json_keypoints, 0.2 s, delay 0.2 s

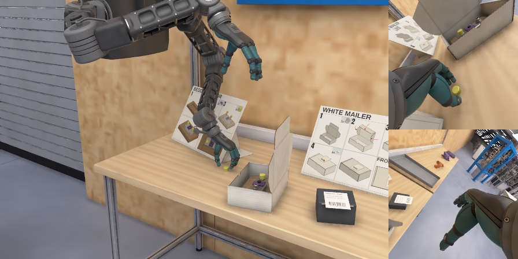R 638 -151 527, 0 0 -100, 100 0 0, 96, tips 15 -12 123, 21 106 124, 4 106 125, -13 107 122. L 281 243 28, 0 0 -100, -96 -29 0, 41, tips 15 -19 125, 21 -75 126, 4 -75 126, -13 -75 122. Base. Camera 1344 -1138 758, -63 71 -31, 75 66 -2
{"right": {"points": [638.0, -150.6, 646.6, 580.0, -150.6, 526.6, 696.0, -150.7, 526.7], "thumb": [14.9, -12.0, 123.1], "index": [21.1, 105.6, 124.2], "middle": [3.9, 106.3, 125.3], "ring": [-12.6, 106.7, 121.6]}, "left": {"points": [281.9, 242.8, 148.3, 251.9, 233.8, 28.5, 310.7, 251.7, 28.2], "thumb": [15.3, -18.7, 124.7], "index": [21.0, -75.0, 125.7], "middle": [3.7, -75.2, 125.6], "ring": [-12.9, -75.5, 121.6]}, "base": [0.0, 0.0, 0.000]}

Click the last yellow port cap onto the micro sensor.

{"right": {"points": [637.6, -150.4, 646.3, 579.6, -150.4, 526.3, 695.6, -150.4, 526.2]}, "left": {"points": [282.7, 243.4, 134.3, 253.5, 234.7, 14.5, 310.6, 252.0, 14.2], "thumb": [15.2, -22.1, 124.7], "index": [20.9, -71.4, 125.7], "middle": [3.7, -72.1, 125.5], "ring": [-12.8, -72.5, 121.6]}}
